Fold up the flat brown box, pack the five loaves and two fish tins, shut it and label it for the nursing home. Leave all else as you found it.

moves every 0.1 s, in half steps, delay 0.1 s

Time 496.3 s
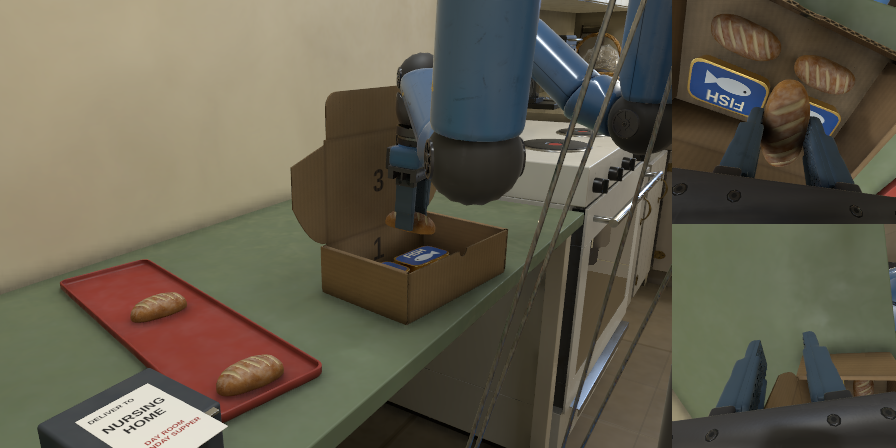C517 R569548535487597521569524432036e613529462 L532572479495600504443500418039e536529398

L539526561502522499500
L513546546502512499500
L497556528500506500500
L489558516
L492552507
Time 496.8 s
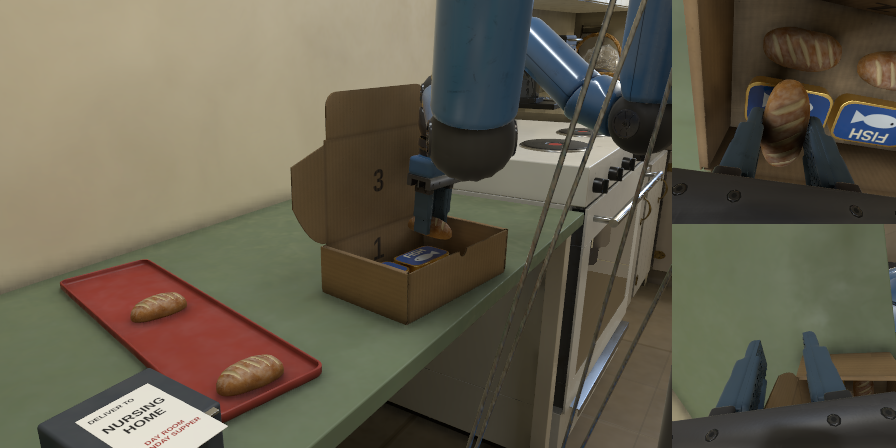C517 R569548535487597521569524432036e613529462 L540583494494600504429499429039e537526412

L496542501
L499524498
hold
hold
hold
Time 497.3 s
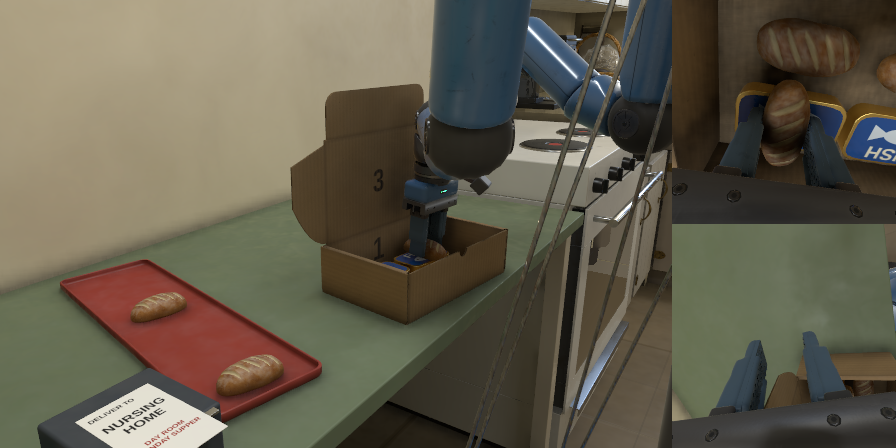C517 R569548535487597521569524432036e613529462 L539591494494600505429499429039e537526412

hold
hold
L500500500500500500510
hold
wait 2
L500482500
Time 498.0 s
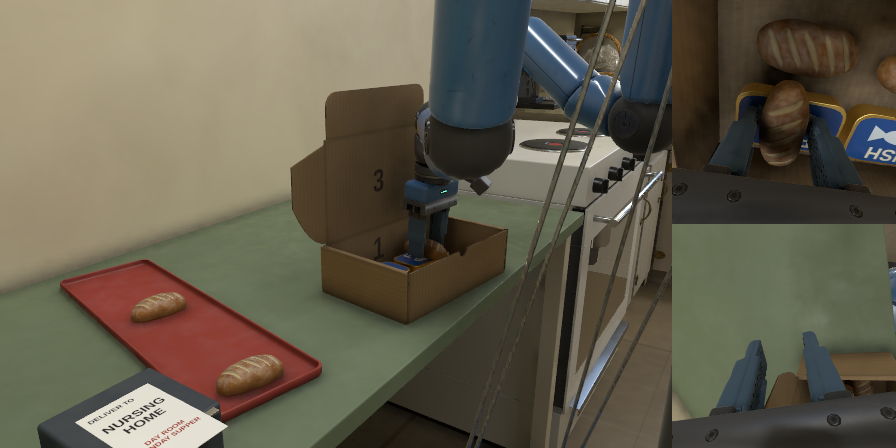C517 R569548535487597521569524432036e613529462 L539591494494600505429499429049e537526412

L502452499
L506432492
L512422477500498500500
L499436458499490498508
L469464438499480498500
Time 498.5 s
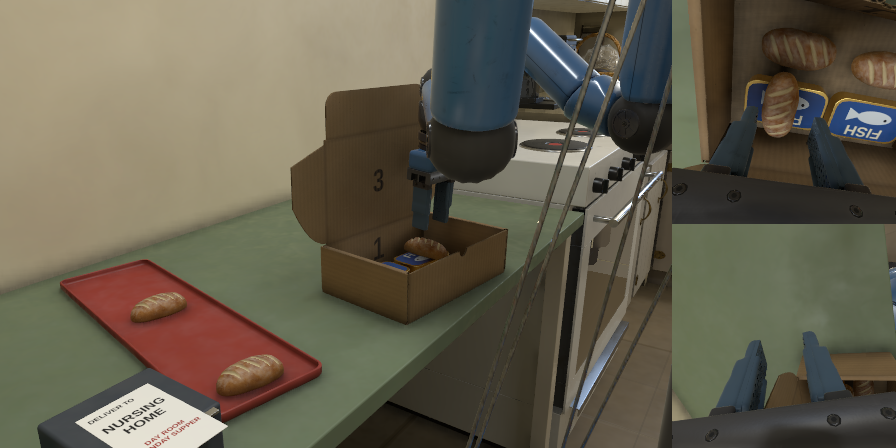C517 R569548535487597521569524432036e613529462 L540574489495600505432500427049e537527408

L444486426499474498500
L432498421499470498500
L430500422499468498500
L430500422498468501500
L430500422498468501500
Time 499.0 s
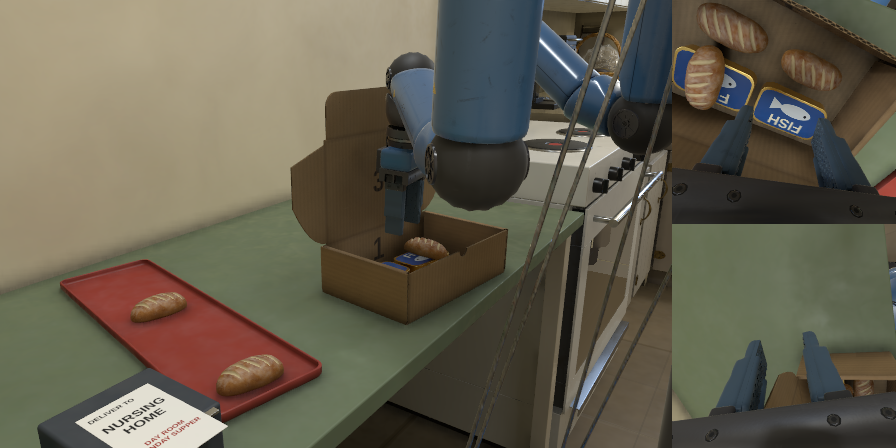C517 R569548535487597521569524432036e613529462 L522572468496600504455501411057e535529389

L430502420500468500500
L428502422500468500500
L428500422499470498500
L425500425497470499500
L421502431498468501500
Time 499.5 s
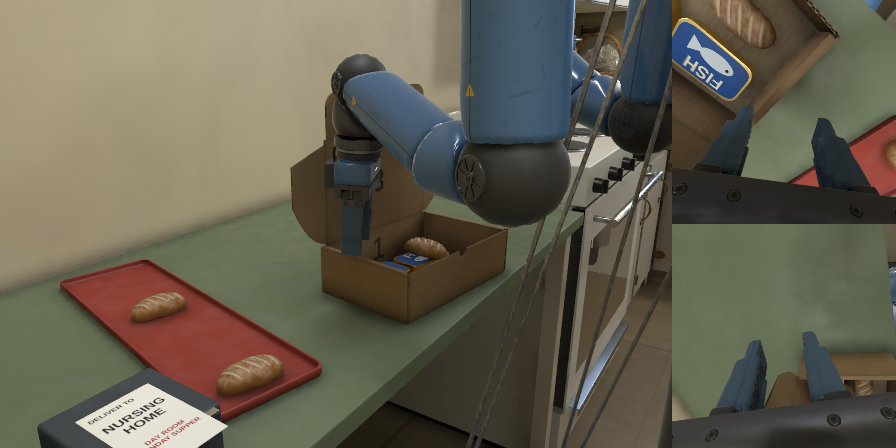C517 R569548535487597521569524432036e613529462 L502572447497600502483502401057e541529376

L415504439500468500500
L411504447500468500500
L407506459498468501500
L404508470497468499500
L404512489497468499500
